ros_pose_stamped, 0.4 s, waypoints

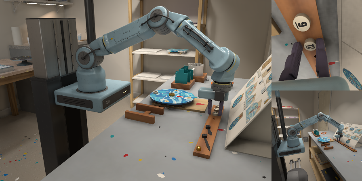R 705 -87 24, 0 0 -100, 100 -1 0, 27. Base. Camera 766 -926 364, -42 86 -30, 90 43 -1
pose: {position: {x: 0.7053, y: -0.0875, z: 0.0245}, orientation: {x: 0.709, y: 0.705, z: -0.001, w: 0.001}}
gripper: {position: 0.0266}
base: {forward: 0.0000, left: 0.0000, turn_left: 0.000}

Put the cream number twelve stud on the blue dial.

pose: {position: {x: 0.7054, y: -0.0874, z: 0.0245}, orientation: {x: 0.709, y: 0.705, z: -0.001, w: 0.001}}
gripper: {position: 0.0012}
